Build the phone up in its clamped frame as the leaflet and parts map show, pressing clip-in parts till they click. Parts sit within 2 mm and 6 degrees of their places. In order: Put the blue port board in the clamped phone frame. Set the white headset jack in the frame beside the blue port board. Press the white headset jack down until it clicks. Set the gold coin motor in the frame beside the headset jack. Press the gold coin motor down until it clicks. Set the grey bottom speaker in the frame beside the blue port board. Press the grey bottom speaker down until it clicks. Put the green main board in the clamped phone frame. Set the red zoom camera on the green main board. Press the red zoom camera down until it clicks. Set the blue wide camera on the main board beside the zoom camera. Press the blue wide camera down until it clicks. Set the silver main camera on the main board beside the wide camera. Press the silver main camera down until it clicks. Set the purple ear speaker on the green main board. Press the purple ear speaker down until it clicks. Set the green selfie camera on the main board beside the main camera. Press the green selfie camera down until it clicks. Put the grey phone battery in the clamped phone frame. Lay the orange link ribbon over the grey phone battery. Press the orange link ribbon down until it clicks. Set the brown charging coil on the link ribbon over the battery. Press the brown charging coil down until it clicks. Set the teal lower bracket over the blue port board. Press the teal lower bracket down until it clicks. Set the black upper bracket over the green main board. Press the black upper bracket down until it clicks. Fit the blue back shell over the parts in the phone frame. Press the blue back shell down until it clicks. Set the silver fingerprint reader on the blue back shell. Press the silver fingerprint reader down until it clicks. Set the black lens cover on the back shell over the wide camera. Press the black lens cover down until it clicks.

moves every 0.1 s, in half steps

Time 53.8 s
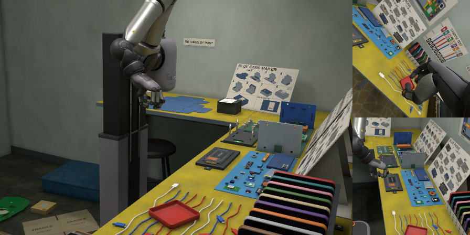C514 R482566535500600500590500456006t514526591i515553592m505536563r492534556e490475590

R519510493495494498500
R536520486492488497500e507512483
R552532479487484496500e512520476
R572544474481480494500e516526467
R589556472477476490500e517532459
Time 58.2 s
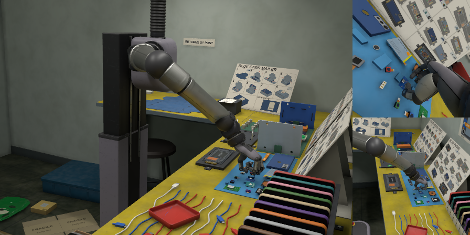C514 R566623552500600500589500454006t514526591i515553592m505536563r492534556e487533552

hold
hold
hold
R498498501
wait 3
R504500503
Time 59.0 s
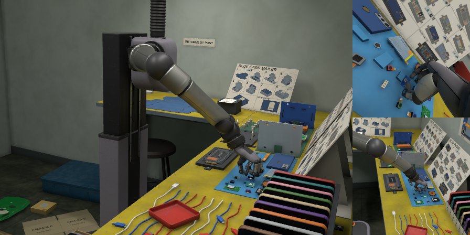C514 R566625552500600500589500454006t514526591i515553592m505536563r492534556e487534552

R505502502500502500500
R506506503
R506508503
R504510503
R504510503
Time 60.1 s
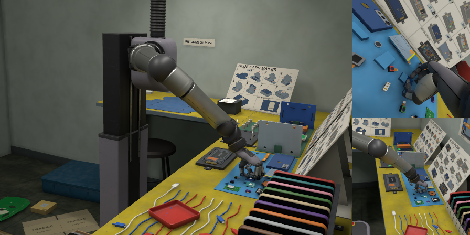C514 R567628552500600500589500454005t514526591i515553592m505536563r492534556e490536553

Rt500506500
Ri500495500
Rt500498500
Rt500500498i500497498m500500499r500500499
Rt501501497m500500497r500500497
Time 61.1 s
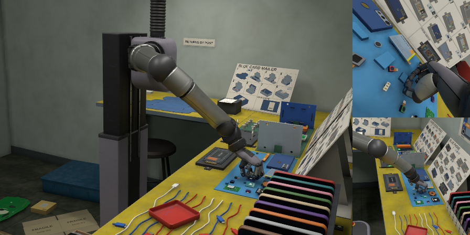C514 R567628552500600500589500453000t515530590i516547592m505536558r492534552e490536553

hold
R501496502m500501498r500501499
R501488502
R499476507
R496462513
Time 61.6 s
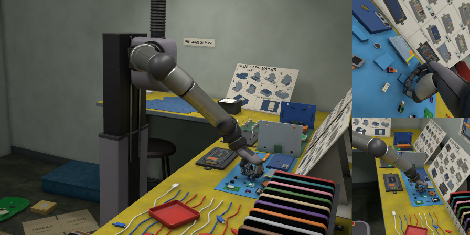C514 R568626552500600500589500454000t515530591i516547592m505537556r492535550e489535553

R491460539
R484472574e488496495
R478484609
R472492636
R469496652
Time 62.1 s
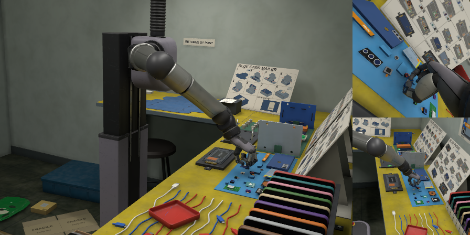C514 R564622567500600500589500454000t515530591i516547592m505537556r492535550e488534552

R466498660
R467498662e554526521
R465498663
R465498658
R467498653
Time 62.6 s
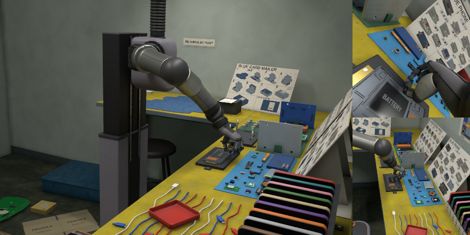C514 R557622602500600500588500453000t515530591i516547592m505537556r492535550e500538557

R472502632
R479504599e558534546
R486506564
R493506533
hold
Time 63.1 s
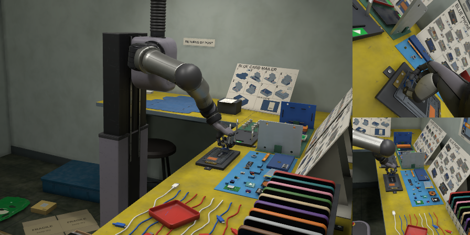C514 R554623618500600500588500453000t515530591i516547592m505537556r492535550e511544565

R500502504
hold
hold
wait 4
R498500501507502496500
R497502499512504494500
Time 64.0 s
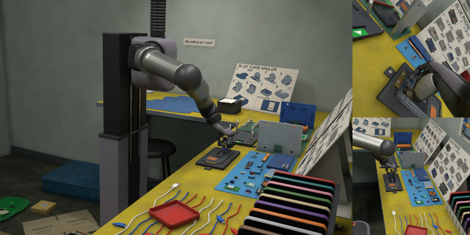C514 R554623618501600502588500453000t515530591i516547592m505537556r492535550e511544565

R496504497512504494500
R497506499
R498506501
R499506503503500501500
hold
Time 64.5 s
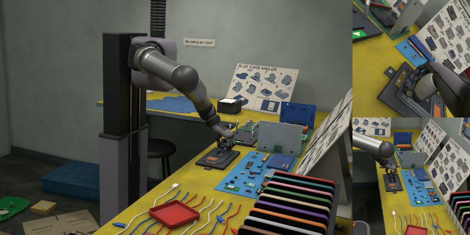C514 R554624618503600507588501452000t515530591i516547592m505537556r492535550e508545564

Rt501503499
Rt500501500i500499500
Rt500499500i500501500
Rt500497500i500502500
Rt500496500i500504500
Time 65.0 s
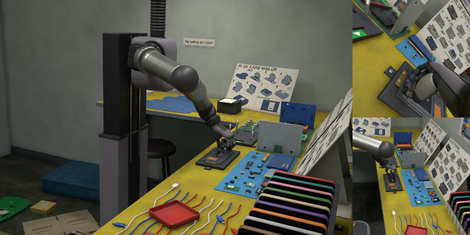C514 R554624618503600507588501452001t515529591i516548592m505537556r492535550e508546563

Rt500498500i499504500m500500503r500499502
Rm500499504r500499504
Rm500500505r500499504
Rm500500504r500500503
R499496503m500500502r500500502
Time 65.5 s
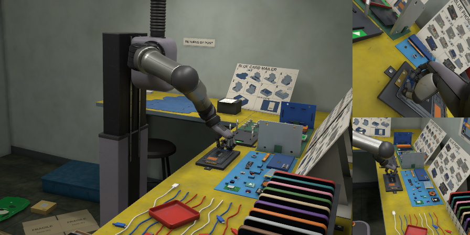C514 R554624618503600507588501452004t515527591i515552592m505537561r492534554e508546563

R498490501m500500502
R498486501494500501500
R499484498488500504500
R500488500487500505500
R500490500
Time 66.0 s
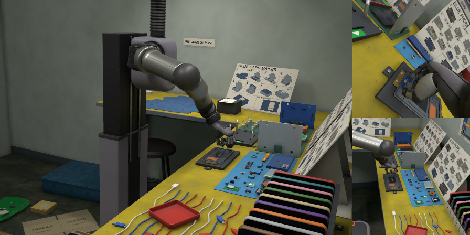C514 R553622618502600503588500452004t515527591i515552592m505537562r492534555e510544564

R500494500493500504500
hold
hold
hold
hold
R502496495t499495500i499505500
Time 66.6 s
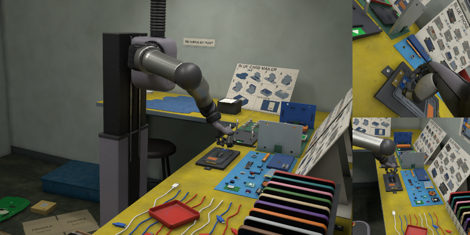C514 R553622618500600500588500452004t515527591i515552592m505537562r492534555e511543565

R502494483500498500500
R508488451500496500500t500495500
R514486418500494500500e437470454
R519486386500492500500e414464443
R524490365500492500500
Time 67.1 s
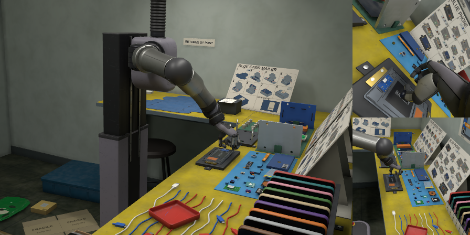C514 R556620604500600500589500455012t514522591i514557592m505537562r492534555e502539559

R526494356500490500500
R526498351500490500500
R527504353499490498500
R525512358499492498500e445492481
R521520381499492498500
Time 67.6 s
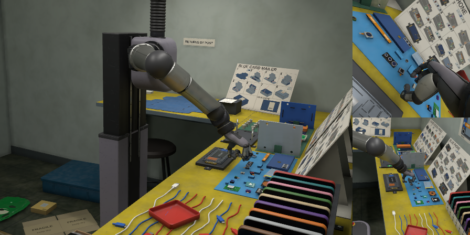C514 R561621574500600500592500461012t515522591i514557592m505537562r492534555e487533552

R515524408
R509522443
R506516472
hold
hold
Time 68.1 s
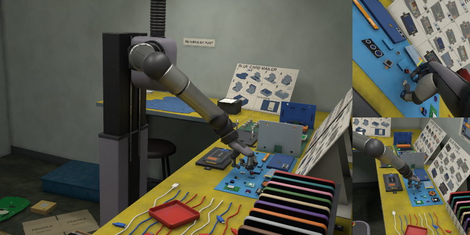C514 R563624564500600500593500463012t515522591i514557592m505537562r492534555e485534551

hold
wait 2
R499502503500498500500
R500508504
R500512504500496500500
R501514502
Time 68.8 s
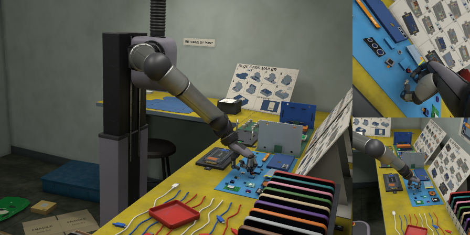C514 R563626564500600500593500464012t515522591i514557592m505537562r492534555e486535552

R501512502
R501510502
hold
R499502503
hold
Rt500505500i501495500
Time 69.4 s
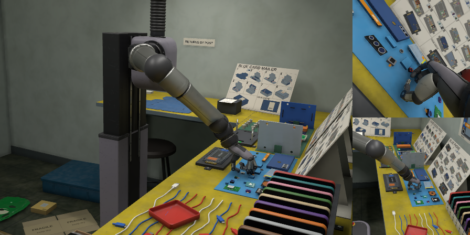C514 R563628564500600500594500465012t515522591i514557592m505537562r492534555e486536552

hold
Ri501494500
Ri500494500
Ri500494500
Rt500501500i501494500
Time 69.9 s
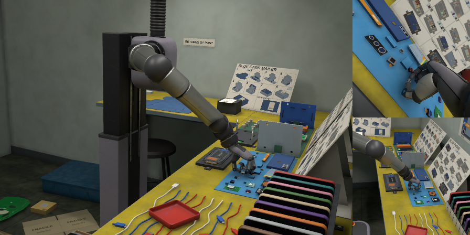C514 R563628564500600500594500465004t514527591i515550593m505537562r492534555e486536552

Rt500499499i500498499
Rt501501498i501498497m500500498r500500498
Rm500500497
Rt501505498i501496498r500500497
Rt500504499m500500497
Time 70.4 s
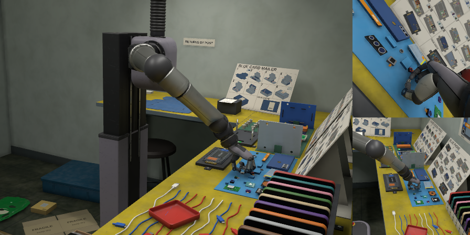C514 R563628564500600500594500465004t515526590i516549591m505537560r492534553e486536552

Rm500500497r500500498
Ri500496499r500500498
Rm500500498
hold
R500496500r500501499
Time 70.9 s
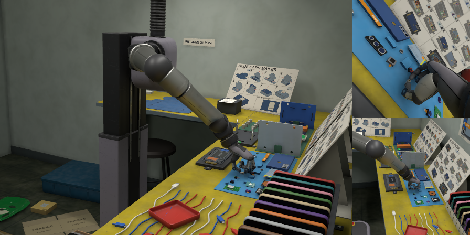C514 R563628564500600500594500465004t515526591i515548592m505537556r492534551e486536552

R498488501
R498476505
R498462514500502500500
R500460538
R498470573500504500500
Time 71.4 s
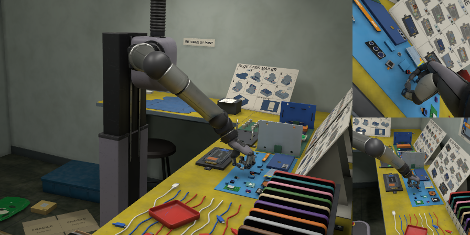C514 R562623566500600500593500464004t515526591i515548592m505537556r492535550e485533551

R496484608500506500500e534508509
R493494637498510501500e552520518
R492496653500510500500e571530528
R491498660500512500500
R489498657500510500500
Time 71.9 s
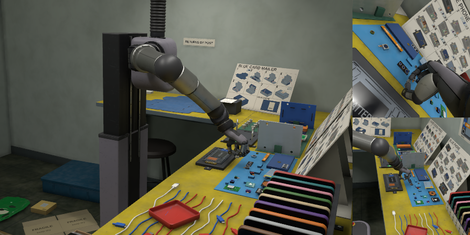C514 R561621592500600500591500458004t515526591i515548592m505537556r492535550e496536555

R489498648500510500500
R492500624500508500500e577532552
R494504589
R496506552
R498506526
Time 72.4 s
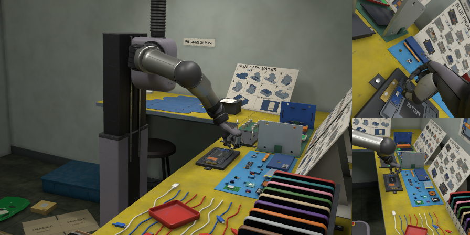C514 R560622614500600500589500454004t515526591i515548592m505537556r492535550e511542565

R498506510
hold
hold
hold
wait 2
R498502501506502495500
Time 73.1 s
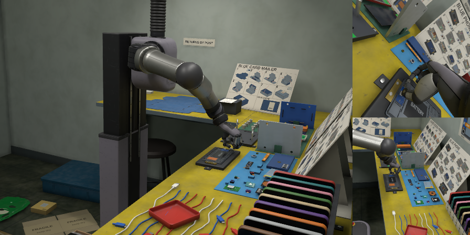C514 R560623616500600500589500454004t515526591i515548592m505537556r492535550e512543566

R498504501512504489500
R498506501512504489500
hold
R499504503
Rt500503499i500497499
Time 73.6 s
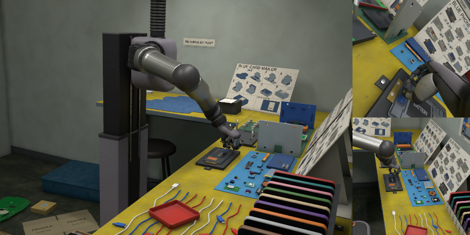C514 R560623616505600506588498452004t515526591i515548592m505537556r492535550e509544564

Rt500501500i500499500
Rt500499500i500501500
Rt500497500i500502500
Rt500496500i500504500
Rt500498500
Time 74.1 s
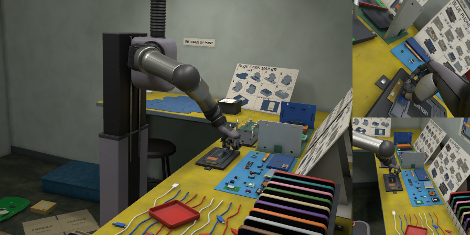C514 R560624616505600506588498452006t515524591i515549592m505537556r492535550e509545564

Rt500501500i499505500m500500503r500499502
Rm500500504r500499504
Rm500500505r500499504
R501496502i500500499r500500503
R498490501t500504500i501495499m500500503r500500502
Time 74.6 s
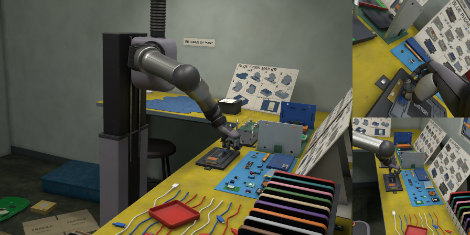C514 R560624616505600506588498452008t515524591i514555592m505537561r492534554e509545564

R493486499496500505500t500505500i501494500
R487484498490500507500m500500501r500500501
R488488499489500510500i501495500
R489492501490500507500i501495500
R494494501494500505500t500502500i501495500
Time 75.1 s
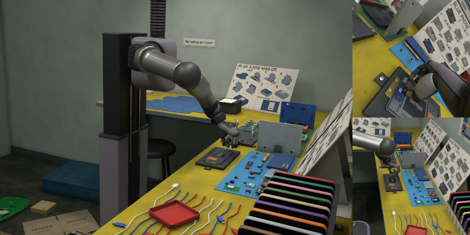C514 R558621615501600501588500452000t515529591i516547592m505537562r492534555e510542564

Rt500503500i500495500
Rt500504500i500497499
Rt500504500
Rt500504500
hold
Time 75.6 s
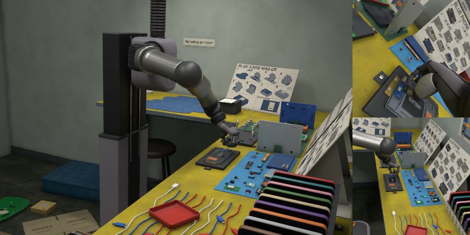C514 R558621615500600500588500452000t515534591i516544592m505537562r492534555e511542565

Rt500502498i500497498m500500499r500500499
Rm500500497r500500498
hold
Rm500500497r500500498
R501500502m500500498r500500498
R502504504m500500498
R503506505r500501498
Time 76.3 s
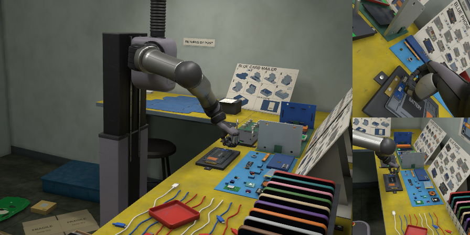C514 R558621615500600500588500452000t514533590i516542591m505537558r492534552e511542565

R501508506
R500508504
R499510503
R501512502
R501516502
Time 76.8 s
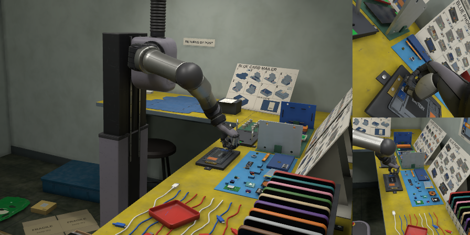C514 R558624616500600500588500452000t514533590i516542591m505537558r492535551e512543566

R501518502
R498522501t501503499i501497499
R498524501t501504499i501496499m500500498r500500499
R498526501r500500498
R499526503m500500498
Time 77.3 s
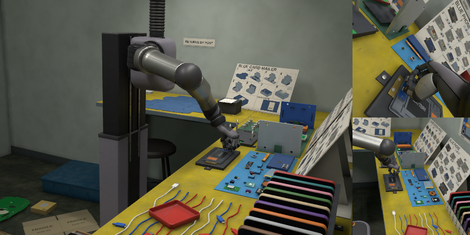C514 R558624615502600500588499452000t515533589i517541589m505537556r492535550e512544566

Rm500501498r500501498
hold
hold
R497518504t500503501i499498501
R497510504t500498501i499503502m500499503r500499503
R497494504t500493502i499510503m500499506r500498506e496500497
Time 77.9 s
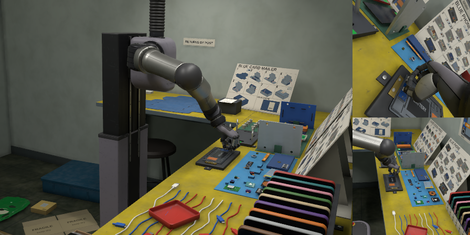C514 R558624616502600500588499452000t515533588i517541589m505537555r492536548e512544566

R499482503t500491503i498513503m500499507r500498506
R508478503i498515503r500499505
R522480504t500496501i498510501m500500503
R552488509500498500500i499503500
R586494514500496500500i500499500
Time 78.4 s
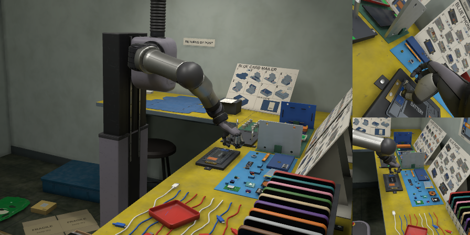C514 R561622616500600500588500452010t515524591i514557592m505536562r492534555e513542566

R616498519500494500500i500498500
R628502521500494500500e551506555
R614508519500494500500e543516552
R590516516
R556518512
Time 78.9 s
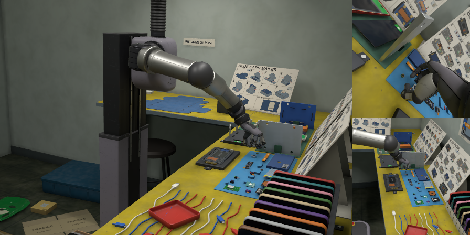C514 R582622619499600500589501455009t515524591i514555592m505536562r492534555e522544576

R528518506499498498500
hold
hold
hold
hold
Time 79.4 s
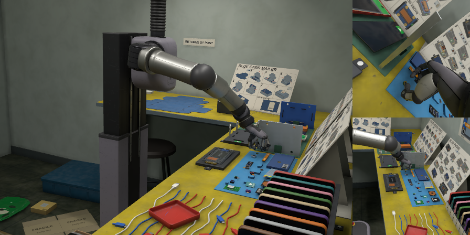C514 R587625620500600500590500456009t515524591i514555592m505536562r492534555e523545579

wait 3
R498500501
hold
hold
R498504501
R498508501
R498514501
R498516501
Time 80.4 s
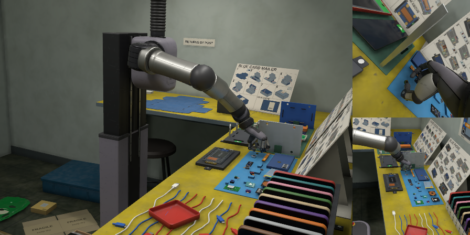C514 R587627620500600500590500456009t515524591i514555592m505536562r492534555e523546579

R499514503
R499510503
hold
hold
hold
Rt500503500i501496500
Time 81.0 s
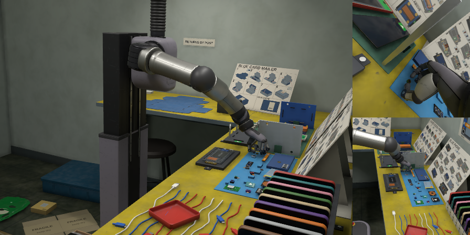C514 R587629620500600500590500456009t515524591i514555592m505536562r492534555e523547579

Rt500504500i501495500
Ri501495500
Rt500503500i500495500
Ri500495500
Ri500495500
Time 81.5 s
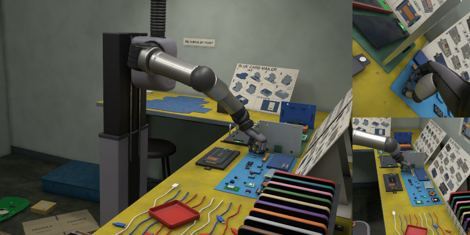C514 R587629620500600500590500456002t515528591i515548592m505536562r492534555e523547579

Rt500498499i500499499
Rt500501498i500498498m500500499r500500499
Rt500502498m500500497r500500498
Rt500503499i500497499
Rm500500497r500500497
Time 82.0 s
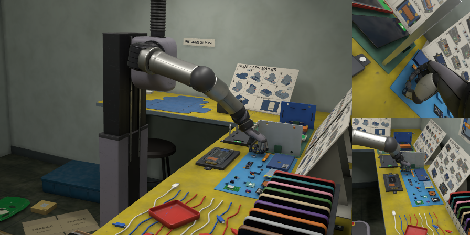C514 R587629620500600500590500456001t515528590i516547591m506536561r492534554e523547579

Rm500500497
Rr500500498
Rt500503499i500497498m500500498r500501498
hold
R500494500
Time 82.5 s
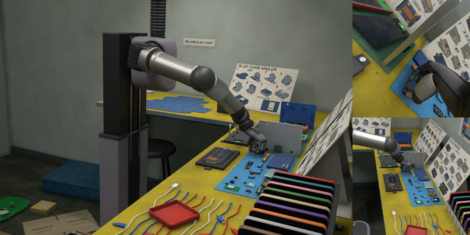C514 R587629620500600500590500456001t515528590i516547591m506537557r492535551e523547579

R498484501
R493470499
R483454498i500497499
R454454490t500502499
R414466482e457476444
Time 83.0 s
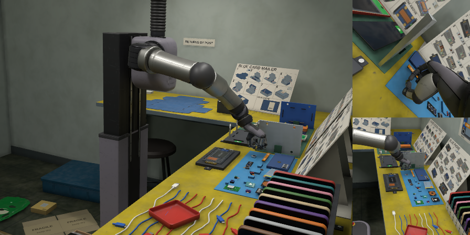C514 R585623619500600500590500456001t514528590i516546591m506536557r492535550e522543576

R382482473e442482431
R364492469e432490430
R378498474e438494442
R412502483e455498461
R449506493t501503499e473504478
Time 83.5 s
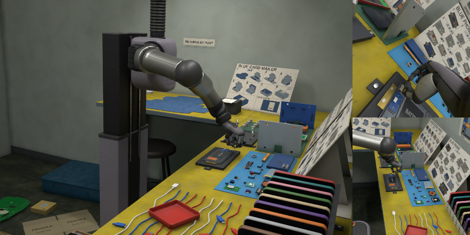C514 R561621614501600500590500456001t514528590i516546591m506536557r492535550e510541564

R476508497
R491508500
Rt500502499
hold
hold
